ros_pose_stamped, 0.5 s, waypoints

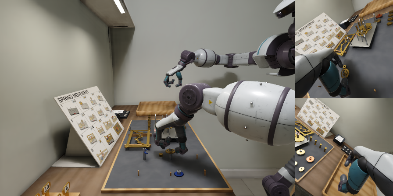R 639 -471 214, 0 -1 -100, 100 9 0, 19, tips 24 31 133, 25 86 135, 9 54 93. L 733 215 46, -1 0 -100, -77 63 1, 26, tips 24 -26 134, 25 -90 135, 9 -54 92. Base. Camera 794 851 357, 3 -99 -16, -100 -2 -3
right_pose: {position: {x: 0.6394, y: -0.4706, z: 0.2137}, orientation: {x: 0.674, y: 0.739, z: -0.003, w: 0.001}}
right_gripper: {position: 0.0188}
right_thumb: {thumb_x: 0.0241, thumb_y: 0.0308, thumb_z: 0.1334}
right_index: {index_x: 0.0253, index_y: 0.0856, index_z: 0.1351}
right_middle: {middle_x: 0.0087, middle_y: 0.0543, middle_z: 0.0928}
left_pose: {position: {x: 0.7331, y: 0.2147, z: 0.0465}, orientation: {x: 0.428, y: -0.904, z: -0.003, w: 0.002}}
left_gripper: {position: 0.0261}
left_thumb: {thumb_x: 0.0240, thumb_y: -0.0258, thumb_z: 0.1336}
left_index: {index_x: 0.0250, index_y: -0.0902, index_z: 0.1354}
left_middle: {middle_x: 0.0087, middle_y: -0.0543, middle_z: 0.0925}
base: {forward: 0.0000, left: 0.0000, turn_left: 0.000}

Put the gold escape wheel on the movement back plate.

right_pose: {position: {x: 0.6393, y: -0.4707, z: 0.2138}, orientation: {x: 0.674, y: 0.739, z: -0.002, w: 0.001}}
right_gripper: {position: 0.0190}
right_thumb: {thumb_x: 0.0244, thumb_y: 0.0303, thumb_z: 0.1332}
right_index: {index_x: 0.0253, index_y: 0.0857, index_z: 0.1349}
right_middle: {middle_x: 0.0087, middle_y: 0.0543, middle_z: 0.0930}
left_pose: {position: {x: 0.7327, y: 0.2140, z: 0.0392}, orientation: {x: 0.428, y: -0.904, z: -0.003, w: 0.001}}
left_gripper: {position: 0.0252}
left_thumb: {thumb_x: 0.0240, thumb_y: -0.0278, thumb_z: 0.1336}
left_index: {index_x: 0.0250, index_y: -0.0883, index_z: 0.1354}
left_middle: {middle_x: 0.0087, middle_y: -0.0541, middle_z: 0.0921}
base: {forward: 0.0000, left: 0.0001, turn_left: 0.000}
